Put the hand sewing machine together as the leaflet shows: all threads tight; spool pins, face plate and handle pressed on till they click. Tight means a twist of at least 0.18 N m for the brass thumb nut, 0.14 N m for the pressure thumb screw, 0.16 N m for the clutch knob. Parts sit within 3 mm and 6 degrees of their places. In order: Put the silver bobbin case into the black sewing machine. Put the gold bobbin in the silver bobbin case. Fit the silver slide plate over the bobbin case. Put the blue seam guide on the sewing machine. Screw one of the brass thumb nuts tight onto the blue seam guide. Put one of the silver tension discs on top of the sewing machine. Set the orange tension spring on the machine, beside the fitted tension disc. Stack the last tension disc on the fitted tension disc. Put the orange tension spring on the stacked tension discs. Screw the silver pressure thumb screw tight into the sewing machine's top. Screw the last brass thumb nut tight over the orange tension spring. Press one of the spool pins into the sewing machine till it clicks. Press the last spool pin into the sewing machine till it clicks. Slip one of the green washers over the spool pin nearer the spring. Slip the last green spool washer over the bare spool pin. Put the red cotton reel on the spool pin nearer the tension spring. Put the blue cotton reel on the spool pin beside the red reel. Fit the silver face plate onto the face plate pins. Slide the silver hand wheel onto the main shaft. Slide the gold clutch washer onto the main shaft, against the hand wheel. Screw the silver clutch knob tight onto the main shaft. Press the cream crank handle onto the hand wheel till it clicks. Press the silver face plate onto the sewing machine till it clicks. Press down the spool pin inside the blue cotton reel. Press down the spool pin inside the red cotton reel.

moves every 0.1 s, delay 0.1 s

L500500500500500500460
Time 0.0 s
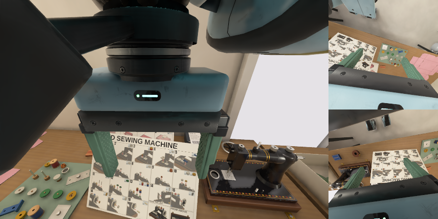C526 R499535274500600500400500502110e573500279 L414520264500600500400500502110e382491199

R502509506 L495502498501494500460e493507498
R505522516 L487504496504485499460e485517494
R507536526 L477507494507476498460e485522483
R508545533 L470509491508468498460e490522472
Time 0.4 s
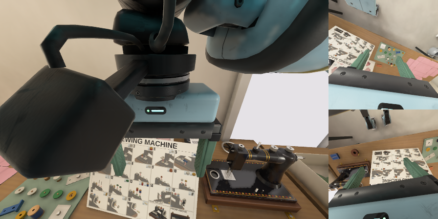C526 R500542278500600500400500501110e575503281 L410521263501600504401501487068e379494198

R510550536 L467510490509464498469e495522466
R511551535 L465511491510464498500e500522465
R510545531 L463512491511464498500e503522464
R507535524 L461513491512465498500e506522464
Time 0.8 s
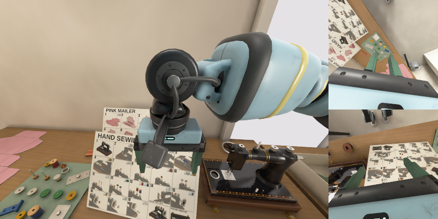C526 R505566295500600499400500501110e581519288 L393527258498598521427512433030e376507180

R504521514 L459513490513467498500e501529469
R502509505 L456515490514467499500e496537474
R500501501 L452517492515469499500e494543478
L448520493516470499500e495547480
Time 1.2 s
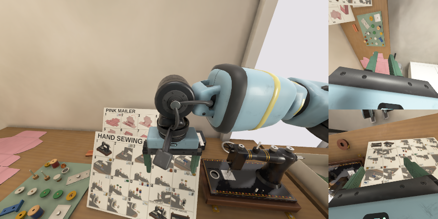C526 R506572299500600500400500501110e583522289 L374534255486592537467531411030e376523168

L444523495517473500500e498548482
L443526497516478502500e497550488
L445529503514482502500e498543492
L449532511512486501500e500529496
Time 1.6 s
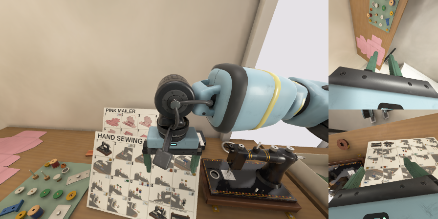C526 R506572299500600500400500502110e583522290 L352544254472582550496551414030e374539163

L460533519509490500500e498519500
L474531527506493500500
L492526536504495498500
L508522544504496496500
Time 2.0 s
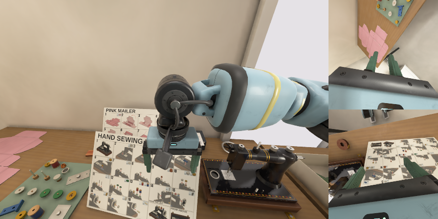C526 R506572299500600500400500502110e583522289 L338559266466576556510562422030e371548166

L523517547503496493500
L535512547502496489500
L544508546502495484500
L549504544502493480500
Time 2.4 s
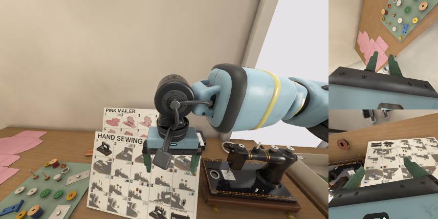C526 R506572299500600500400500502110e583522289 L352565287475578557526562426030e362545182

L552500540502492477500
L554496537503490474500e486504547
L556493532503487472500e489507544
L558489528503484470500
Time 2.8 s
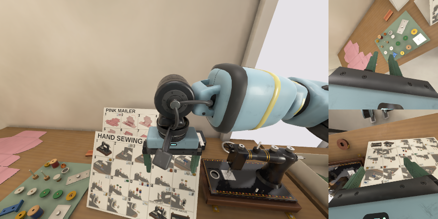C526 R506572299500600500400500502110e583522289 L376563303497582557559548435030e356546202

L557484520502483471500
L554481510502482472500
L544479497502482475500
L529479484502484480500
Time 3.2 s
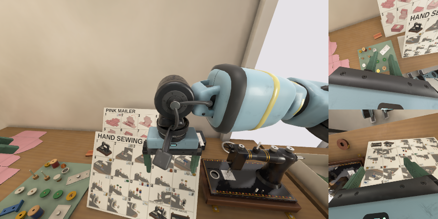C526 R506572299500600500400500502110e582522289 L399556307515578561588518456030e354546214

L515484476501486484500
L503493474501488487500
L498499482501492491500
L498500493
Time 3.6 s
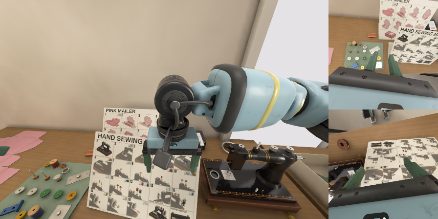C526 R506572299500600500400500502110e583522290 L403551298518573566596501473030e355546204

hold
hold
hold
R500496499e499503501 L500497499e499497497
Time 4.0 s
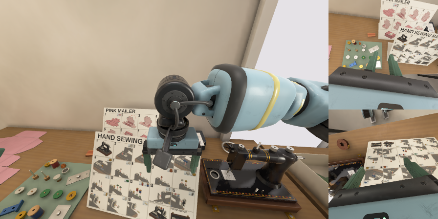C526 R506572299500600500400500502110e583522289 L403551297518573566596500473030e356546203

R500489499501500500500e499505503 L500489499501500500500e501483493
R500481500e498501502 L499480499e502469488
R500474500501500500500e497494499 L500474499501500500500e502462489
R500471499e496489497 L500471498e502463492
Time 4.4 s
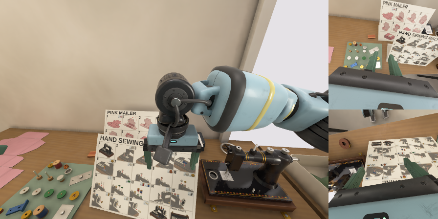C526 R506571302500600501400500502110e582529293 L403550300518572567596500473030e356542203

R499474499501500500500e496487495 L500474499501500500500e501469494
R499481499e497488494 L500480499e500474496
R500481500e498484492 L500480500e499473496
R500481500e498484490 L500481500e499473497
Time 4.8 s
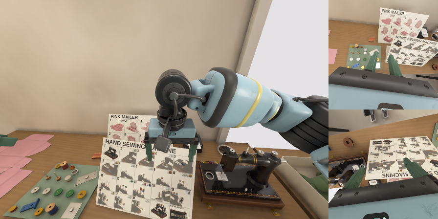C526 R506570308500600502400500502110e581534297 L403550305518572567596500473030e357541207

R500482500e497486489 L500482500e498475499
R500488500499499500500e497488487 L500487502499500500500e497478501
R500497502498499500500e498496490 L500497503498500500500e498483503
R500505502498500500500e498505497 L500504503498500500500e499492503
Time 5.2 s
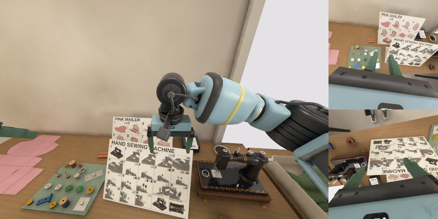C526 R507575320500600501400500501110e580538303 L403555318519572566596500473030e356540218

L500505502e501498503
Le501499499
L500496499
hold
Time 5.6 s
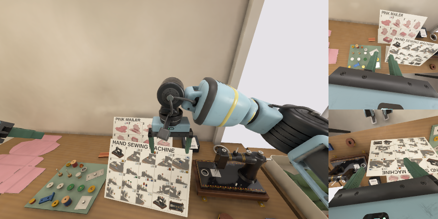C526 R507577320500600500400500501110e580540303 L403556318519573566596500473030e356540219

B501501502
B503504510
B506508522
B510512534
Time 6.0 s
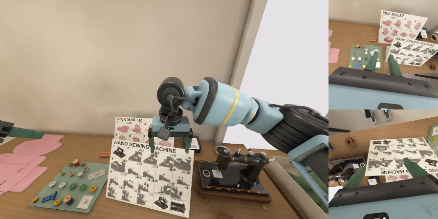C526 R507577320500600500400500501110e580540302 L403556318519573566596500473030e356540220

B513516545
L498500501 B515520554
B517523562
B519525568
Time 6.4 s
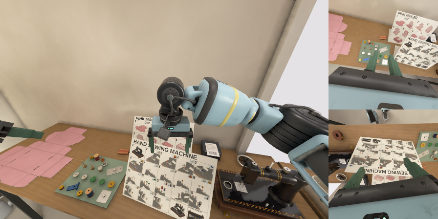C526 R507577320500600500400500501110e582540300 L403556318519573566596500473030e357540221

B520527572
B520528575
B520528576
B520527574
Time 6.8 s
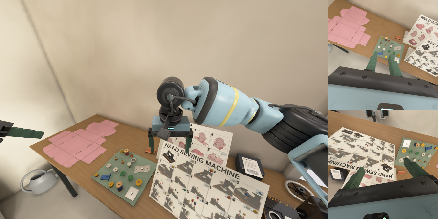C526 R507577320500600500400500501110e583540299 L403556318519573566596500473030e357540221

B519526570
B517524565
B516521558
B514518549
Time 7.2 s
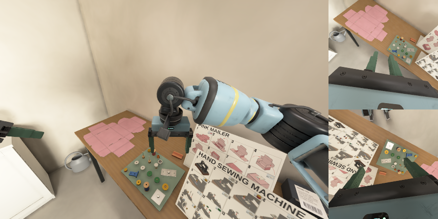C526 R507576320500600500400500501110e580540303 L403556318519573566596499473030e356540218

B511514538
B507510528
B504505516
hold
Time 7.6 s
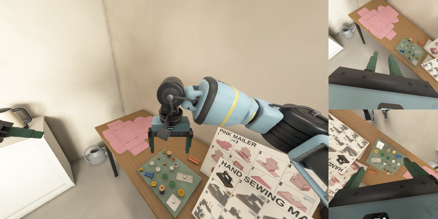C526 R507577320500600500400500501110e581540302 L403556318519573566596499473030e357540219

hold
hold
hold
hold
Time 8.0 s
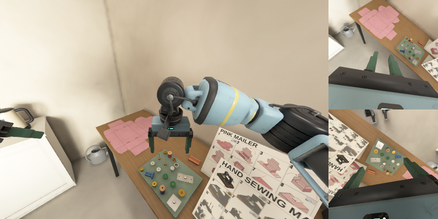C526 R507576320500600500400500501110e579540303 L403556318519573566596500473030e356540218

hold
hold
R501512510501507499460e500495499
R502525521502515498460e498496500
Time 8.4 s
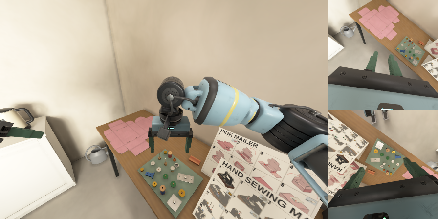C526 R507579322501600501400501506109e579539303 L403556318519573566596500473030e356540219

R503535531503521497460
R503543537504525496460
R503546540505525496460
R503546541505523497473
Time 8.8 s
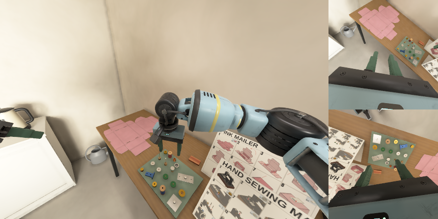C526 R508594334506600504407505536058e577543304 L403556318519573566596500473030e356540218

R504546541505521498500
R504546540505518498500
R506547539505516498500
R508548538505514499500
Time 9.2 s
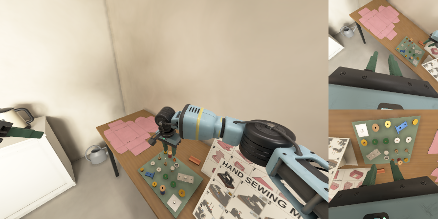C526 R510617354513599507424505565039e566555305 L403556318519573566596500473030e356540218

R511550534504513499500
R514552528504512499500
R517554519504511499500
R519552511504510499500
